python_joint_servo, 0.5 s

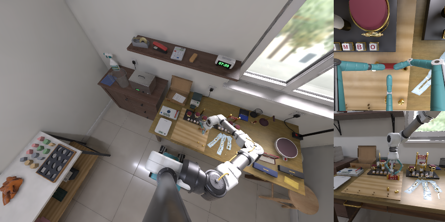R joints 66 43 -102 78 -103 59 -19, 501 -224 35, 0 0 -100, -50 -87 0, 26, tips 0 -19 167, 17 9 167, -17 10 168. Torso joints 506. Base. Camera 33 14 1259, 39 17 -91, 38 -92 -1
arm.servo_j([1.157, 0.755, -1.786, 1.368, -1.801, 1.034, -0.339])
arm.gripper.move(0.026)
arm.move_thumb(0.000, -0.019, 0.167)
arm.move_index(0.017, 0.009, 0.167)
arm.move_middle(-0.017, 0.010, 0.168)
torso.move(0.506)
base.move(0.000, 0.000, 0.000)

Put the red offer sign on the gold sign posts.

arm.servo_j([1.134, 0.727, -1.809, 1.314, -1.794, 0.986, -0.356])
